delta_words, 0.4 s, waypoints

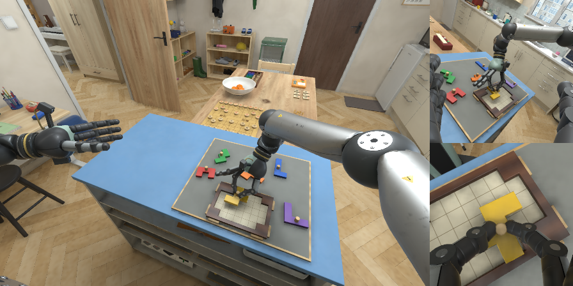R 86 569 393, -47 79 -39, -68 -4 73, 7, tips 0 -14 144, 23 99 132, 0 11 146, -23 99 132. L -270 297 369, 96 7 28, 29 -35 -89, 126, tips 0 76 145, 23 -74 147, 0 -74 147, -23 -74 147. Camera 1492, 0 65 76, 100 0 0

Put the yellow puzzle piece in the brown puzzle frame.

R left 2 down 2 ccw 2 tipleft 1 close 7t500519491i500504496m500471483r500504496 L right 0 tipaway 0
